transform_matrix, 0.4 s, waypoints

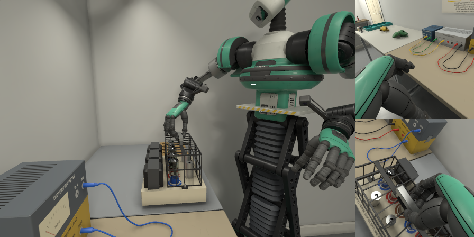R 391 -154 205, -6 14 -99, 100 0 -6, 15, tips 20 33 124, 23 69 125, 5 58 121, -11 49 112, -27 84 109. L 340 279 201, 50 -32 -81, -78 -57 -25, 96, tips 15 12 123, 21 -106 124, 4 -106 125, -13 -107 122, -28 -104 102. Base. Camera 833 463 411, -56 -81 -18, -82 57 -1
right matrix: 0.010 0.998 -0.059 0.391 0.990 -0.002 0.141 -0.154 0.141 -0.060 -0.988 0.205; gripper: 0.015; thumb: 0.020 0.033 0.124; index: 0.023 0.069 0.125; middle: 0.005 0.058 0.121; ring: -0.011 0.049 0.112; little: -0.027 0.084 0.109
left matrix: 0.379 -0.780 0.498 0.340 -0.755 -0.572 -0.321 0.279 0.535 -0.254 -0.806 0.201; gripper: 0.096; thumb: 0.015 0.012 0.123; index: 0.021 -0.106 0.124; middle: 0.004 -0.106 0.125; ring: -0.013 -0.107 0.122; little: -0.028 -0.104 0.102
base: 0.000 0.000 0.000

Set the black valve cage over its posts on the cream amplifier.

right matrix: 0.010 0.998 -0.060 0.391 0.990 -0.001 0.141 -0.153 0.141 -0.060 -0.988 0.208; gripper: 0.053; thumb: 0.016 0.012 0.124; index: 0.022 0.087 0.125; middle: 0.005 0.082 0.125; ring: -0.012 0.078 0.120; little: -0.028 0.100 0.105
